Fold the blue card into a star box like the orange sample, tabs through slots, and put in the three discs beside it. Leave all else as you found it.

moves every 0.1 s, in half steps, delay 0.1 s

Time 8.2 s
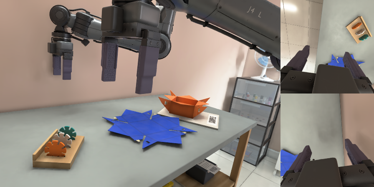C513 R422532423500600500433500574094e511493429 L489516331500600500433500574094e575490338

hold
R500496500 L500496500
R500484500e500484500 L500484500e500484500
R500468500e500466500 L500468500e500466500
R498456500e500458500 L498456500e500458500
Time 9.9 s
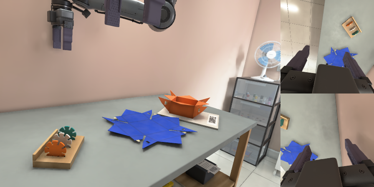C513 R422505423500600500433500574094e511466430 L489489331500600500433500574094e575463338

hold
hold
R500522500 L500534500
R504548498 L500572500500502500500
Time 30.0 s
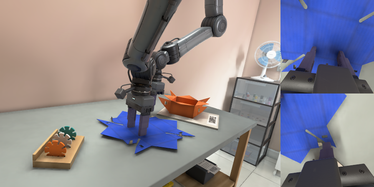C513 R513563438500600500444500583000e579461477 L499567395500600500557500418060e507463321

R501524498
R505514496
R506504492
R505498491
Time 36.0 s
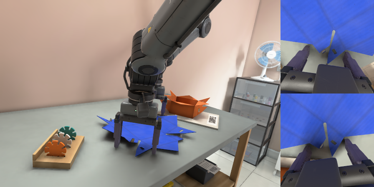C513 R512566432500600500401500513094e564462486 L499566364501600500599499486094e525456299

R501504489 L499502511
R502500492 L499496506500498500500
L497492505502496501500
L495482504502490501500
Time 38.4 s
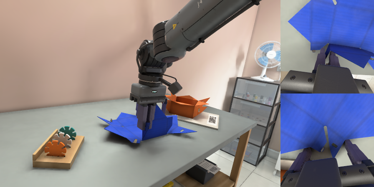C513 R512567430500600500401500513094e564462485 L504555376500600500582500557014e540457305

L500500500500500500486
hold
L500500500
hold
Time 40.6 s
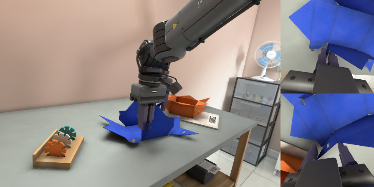C513 R516555422499600500404499472054e561461490 L504555376500600500582500557011e540457305

R500500500
R497500501500500500484
R491500500500492500500
R482500500500484500490
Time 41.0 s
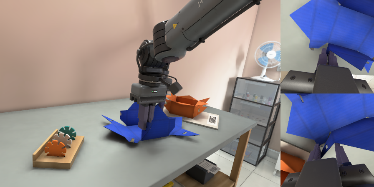C513 R515555422499600500405500469038e560461489 L504555376500600500582500557008e540457305

R479500498500480500490
R478500495500480500490
R481500492500480500490
R481500492500480500492
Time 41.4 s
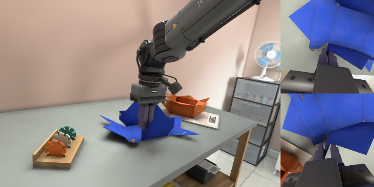C513 R511555421499600500411500455018e556462488 L504555376500600500582500557007e540457304

R481500492500480500500
R482500491498480499496
hold
R496500498500496500500
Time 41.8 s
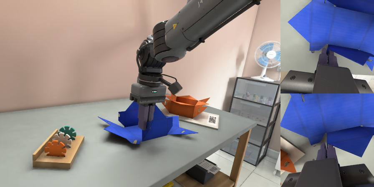C513 R507555420500600500417499444007e552462486 L504555376500600500582500557007e540457304

hold
R500500500500496500500 L502500501500496500500
R499500502500478500500 L503500499500478500500
R495500504500456500500 L504500497500456500500
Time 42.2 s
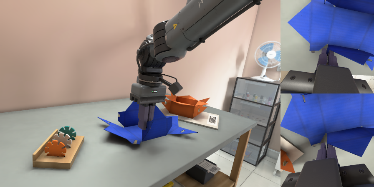C513 R507555420500600500422500437007e550462487 L504555376500600500578500563008e541457305

R491500504500444500500 L508500498500444500500
R490500502501440498500 L509500500500440500500
R490500497501438498500 L510500503500438500500
R488500496500438500500 L510500503500438500500
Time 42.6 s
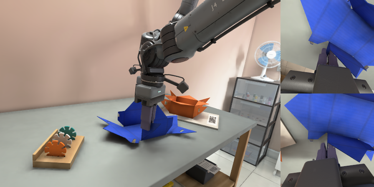C513 R505555420500600500457500410008e541460488 L507555376500600500543499590009e550457309

R489502494500438500500 L512500504499438502500
R492502494500442500500 L509500505499442502500
R496502495501462498500 L504500502500464500500
L498500499500486500500
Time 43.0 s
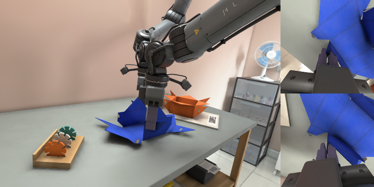C513 R502555419499600500494500400009e532459488 L509555378500600500506500600009e556456314

L496500498
R506502501
hold
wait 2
R513502505500536500500 L488500493500536500500
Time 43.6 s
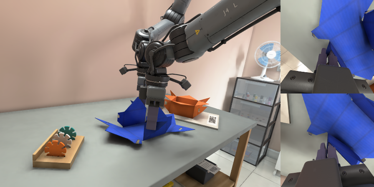C513 R502555419499600500495500400009e532458488 L509555378500600500505500600009e556456314

R522502510500574500505 L481500490500574500505
R523502508499588497500 L480500491500588500500
R517500507501590498500e575514490 L482500495500590500500
R514500503500590500500 L483500498500592500500
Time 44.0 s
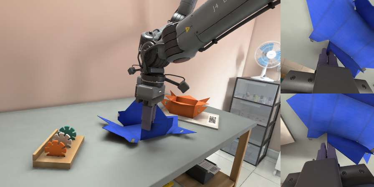C513 R506555420500600500438500422007e546461488 L505555376500600500562500578007e545457307

R516500500500590500500 L487500500500590500500
R514500499502590501500 L487500502501588498500
R509500500502584501500 L489500499501584498500
R492500514500554500500 L508500484500556500500
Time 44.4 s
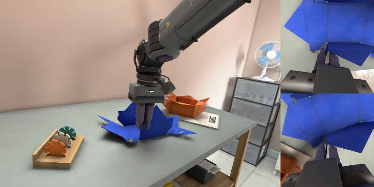C513 R509555420500600500402500478014e559463484 L502555376500600500598500522014e533457302

R475500530500524500500 L525500470500524500500
R470498539500512500500 L531500462500510500500
R476496537500508500500 L524496463500508500500
R494488528500510500500 L506488472500510500500
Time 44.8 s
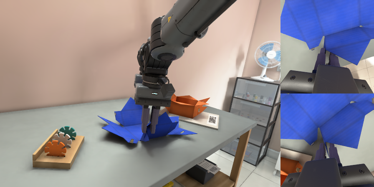C513 R504554428500600500400500492014e561462484 L508555368500600500600500508014e531453295

R513482518500512500540 L484482483500512500540
R533490511500516500540 L467492489500516500540
R539502507502520501540 L461502493501520498540
R528506503500514500540 L472504497501514498540
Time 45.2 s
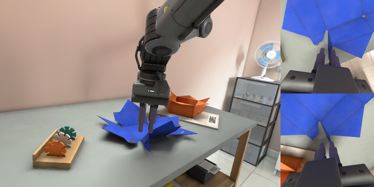C513 R509553431500600500400500505015e568461487 L502553365500600500600500495031e529452293

R508502502500504500540 L491502500500504500540
R500500500500500500540 L500500500499500502540
R501500498500500500540 L500500500500500500533
R500500500500500500533
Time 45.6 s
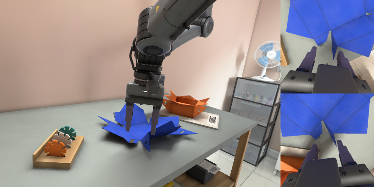C513 R510553431500600500400500507062e568460488 L501553365500600500600500493073e529452293

R500500500
hold
hold
hold
R506508494500504500500 L496506498500498500500
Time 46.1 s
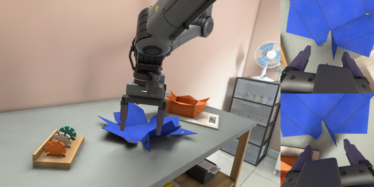C513 R510553431500600500400500506087e568460488 L501553365500600500600500493087e529452293

R511516488500506500500 L495516497500494500500
R509526491500504500503 L496526495
R504536497 L498536499
R497542501 L499544502
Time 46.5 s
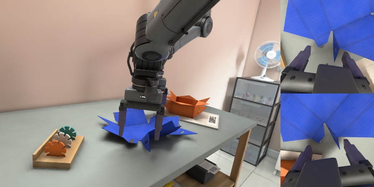C513 R512559429500600500400500509087e566461487 L500559365500600500600500496087e528454295

R498544499 L502546501
R500536496499500502503 L501534503
R499522493 L501520507499500502497
R498510490500502500500 L501510512500502500500
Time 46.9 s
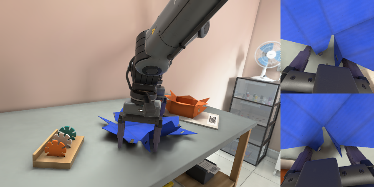C513 R512566428500600500400500509090e562462485 L500566366500600500600500496087e526456299

R498502490500504500492 L502502510500504500500
R498496495500504500500 L502496505500504500500
R497490496500504500492 L504490505500506500500
R497484494500504500500 L506484506501506498489
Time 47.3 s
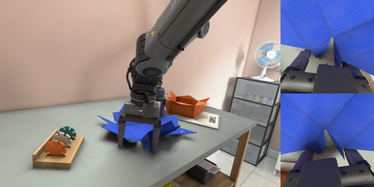C513 R512566427500600500401500512075e563462484 L500566367499600500600501493085e525456300

R494482490499502502490 L507480508501506498481
R496482486499496502491 L509482509501502498500
R496488486499488502491 L510488512501494498490
R499490486500480500500 L505492512501484498493
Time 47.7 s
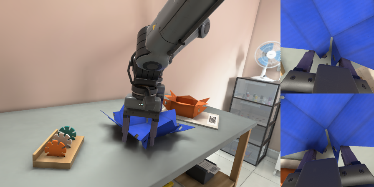C513 R511562425500600500400500507065e563462484 L501562368500600500600500495056e527456299

R501492489500472500489 L502494513500476500497
R500494487500464500500 L501494514500466500500
R500496487500456500500 L500494516500458500500
R500496487498454499500 L499494515500454500495
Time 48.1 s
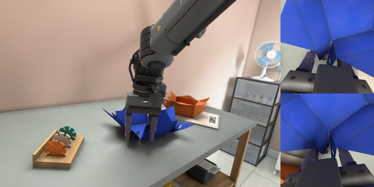C513 R511561423500600500402500480054e558462486 L501561371500600500598500520059e532457301

R500496487498458499500 L500496513500456500500
R500498491500474500500 L501498507500472500500
hold
L500500500
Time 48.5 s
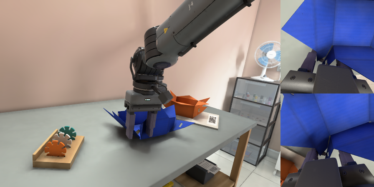C513 R511560421500600500408500460054e554462486 L501560373500600500591500541054e536458304

R500500500500500500500
hold
hold
R498498499500506500491 L502496501500500500487
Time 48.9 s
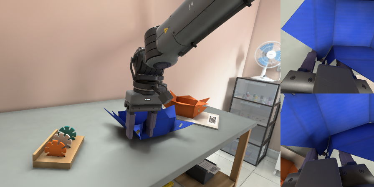C513 R511560421500600500408500460054e554462486 L501560373500600500591500540054e536458304

R499494497500510500485 L505492503500502500481
R498492495500510500500 L507490504500506500500
R495492493500510500478 L508490506500508500475
R491490491 L507492508500506500500
